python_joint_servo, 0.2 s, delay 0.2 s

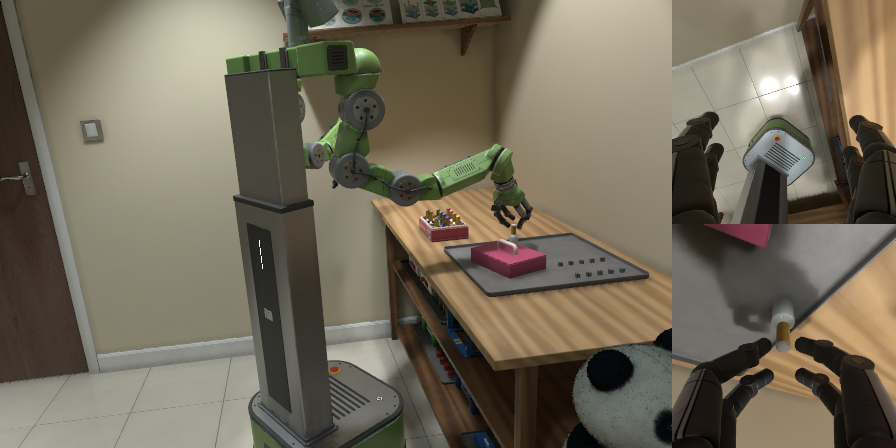R joints 27 -16 68 54 45 -99 -91, 567 -371 85, 47 4 -88, -10 99 0, 22, tips 18 -19 146, 18 19 146, -18 19 147, -18 -19 147. L joints 20 -17 90 40 121 147 -131, 474 342 147, 0 0 -100, 62 -79 0, 126, tips 18 74 147, 18 -74 147, -18 -74 147, -18 74 147. Torso joints 657. Base. Camera -867 -1296 581, 58 77 -27, 78 -62 -8
right.servo_j([0.466, -0.280, 1.192, 0.942, 0.783, -1.722, -1.592])
right.gripper.move(0.022)
right.move_thumb(0.018, -0.019, 0.146)
right.move_index(0.018, 0.019, 0.146)
right.move_middle(-0.018, 0.019, 0.147)
right.move_ring(-0.018, -0.019, 0.147)
left.servo_j([0.354, -0.302, 1.568, 0.695, 2.108, 2.563, -2.290])
left.gripper.move(0.126)
left.move_thumb(0.018, 0.074, 0.147)
left.move_index(0.018, -0.074, 0.147)
left.move_middle(-0.018, -0.074, 0.147)
left.move_ring(-0.018, 0.074, 0.147)
torso.move(0.657)
base.move(0.000, 0.000, 0.000)

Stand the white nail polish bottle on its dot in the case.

right.servo_j([0.469, -0.283, 1.192, 0.942, 0.787, -1.720, -1.586])
right.gripper.move(0.011)
right.move_thumb(0.018, -0.012, 0.146)
right.move_index(0.018, 0.014, 0.146)
right.move_middle(-0.018, 0.012, 0.147)
right.move_ring(-0.018, -0.012, 0.147)
